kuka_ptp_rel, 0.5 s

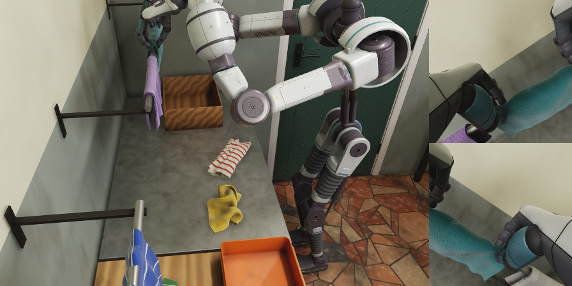R joints 80 25 -34 100 35 -107 37, 759 -133 1404, 17 0 -98, 98 0 17, 4, tips 21 51 151, 29 75 154, 6 76 153. L joints 80 16 -35 97 29 -109 38, 764 59 1400, 16 0 -99, -99 -1 -16, 11, tips 21 -44 151, 30 -75 154, 6 -76 153. Torso joints 566. Base. Camera 666 1351 1913, -7 -79 -60, -100 10 -1

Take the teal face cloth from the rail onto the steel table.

R: PTP_REL {A1 0.47, A2 -0.14, A3 0.14, A4 -0.16, A5 0.18, A6 -0.44, A7 -0.08}
R: GRIP(0.4)
L: PTP_REL {A1 0.46, A2 -0.17, A3 0.13, A4 -0.18, A5 0.15, A6 -0.41, A7 -0.08}
L: GRIP(0.3)
L: SET_thumb({thumb_x 0.6, thumb_y -2.0, thumb_z -0.1})
L: SET_index({index_x -0.3, index_y 1.2, index_z -0.4})
L: SET_middle({middle_x -0.1, middle_y 0.9, middle_z 0.1})
